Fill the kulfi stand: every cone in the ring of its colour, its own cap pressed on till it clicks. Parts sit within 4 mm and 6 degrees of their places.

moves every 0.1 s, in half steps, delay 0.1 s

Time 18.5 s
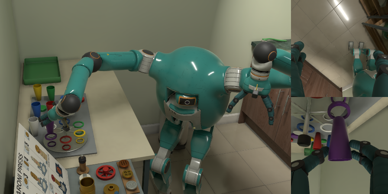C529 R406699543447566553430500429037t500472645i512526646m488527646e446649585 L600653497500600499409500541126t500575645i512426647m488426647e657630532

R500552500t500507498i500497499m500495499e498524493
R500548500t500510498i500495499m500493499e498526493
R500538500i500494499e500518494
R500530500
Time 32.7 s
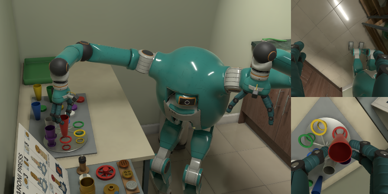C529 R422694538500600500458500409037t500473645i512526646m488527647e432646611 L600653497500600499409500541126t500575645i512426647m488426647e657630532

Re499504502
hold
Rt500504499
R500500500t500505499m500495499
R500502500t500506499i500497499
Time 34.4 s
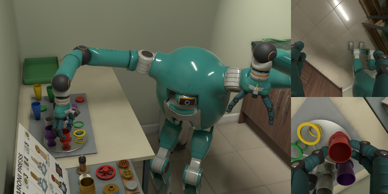C529 R423710538500600499458499409036t500473645i512525646m488527647e430653613 L600653497500600499409500541126t500575645i512426647m488426647e657630532

Rt500503499i500498499
Ri500499499m500497499
Rt500502500i500499500m500498500
Rt500501500m500499500
R500500500t500499500i500501500m500501500
Rt500498500i500502500m500502500
Rt500497500i500504500m500503500
R500498500t500496500i500505500m500504500
R499492502t500495500i500506500m500505500
R499468502500498500500
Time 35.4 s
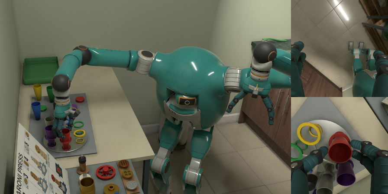C529 R423710538500600499458499409043t500469646i512529646m488530647e430653613 L600653497500600499409500541126t500575645i512426647m488426647e657630532

R496442505500492500500t500497500e504476501
R486424517500484500500e504470511
R473420534500476500500e500470524
R454440556501472498500
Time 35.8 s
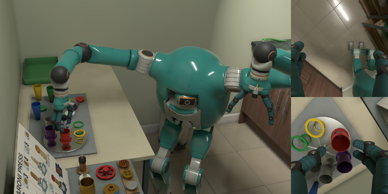C529 R421700540500600499464499407051t500465646i512533646m488534647e430648615 L600653497500600499409500541126t500575645i512426647m488426647e657630532

R440464572501472498500
R433488580500474500500
R433502580500474500500
R433508580500472500500
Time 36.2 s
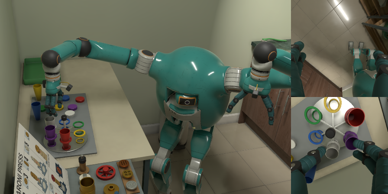C529 R409691554501600499483499401051t500465646i512533646m488534647e428646626 L600653497500600499409500541126t500575645i512426647m488426647e657630532

R433510580502472501500
R433510580502472501500
R433510580500472500500
R433510580500472500500
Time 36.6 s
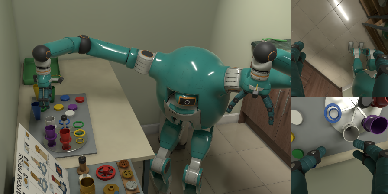C529 R395693571500600500504500400051t500465646i512533646m488534647e427647638 L600653497500600499409500541126t500575645i512426647m488426647e657630532

R433512580500472500500
R433518580502472501500
R437524575502474501500
R456536554500480500500
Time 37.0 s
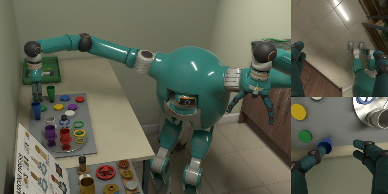C529 R380696588500600500524500403051t500465646i512533646m488534647e428648645 L600653497500600499409500541126t500575645i512426647m488426647e657630532

R475542531500486500500
R489530512
R497514503
hold
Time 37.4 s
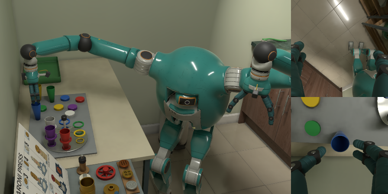C529 R374703596500600500535500406051t500465646i512533646m488534647e428649648 L600653497500600499409500541126t500575645i512426647m488426647e657630532

R500500500
hold
hold
R500518500
R500536500
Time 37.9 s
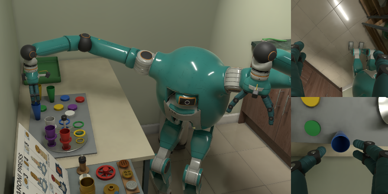C529 R374703596500600500534500406051t500465646i512533646m488534647e428649648 L600653497500600499409500541126t500575645i512426647m488426647e657630532

R500542500
R501534498
R500520500
R500508500
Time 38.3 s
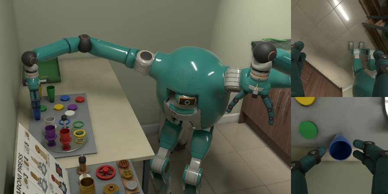C529 R374711596500600500534500406051t500465646i512533646m488534647e427650648 L600653497500600499409500541126t500575645i512426647m488426647e657630532

hold
hold
R500500500t500504500i500496500m500496500
R500502500t500505500m500495500
Rt500505500i500496500m500495500
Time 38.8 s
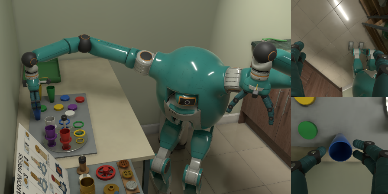C529 R374712596500600500534500406049t500466646i512532646m488532647e427650648 L600653497500600499409500541126t500575645i512426647m488426647e657630532

Rt500505500i500496500m500495500
Rt500503499i500498500m500497499
R501496498500498500500t500512497i500491499m500491498
R507474495500494500500t500503499i500499500m500498499
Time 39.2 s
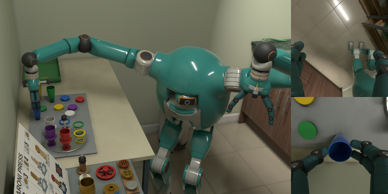C529 R374712596500600500534500406039t500471645i512528646m488528646e427650648 L600653497500600499409500541126t500575645i512426647m488426647e657630532

R518452489500488500500t500509498i500494499m500492499
R541444477500478500500t500515496i500490497m500487497
R564446463500470500500t500510497i500493498m500490498
R576454455500466500500t500508498i500495499m500492498
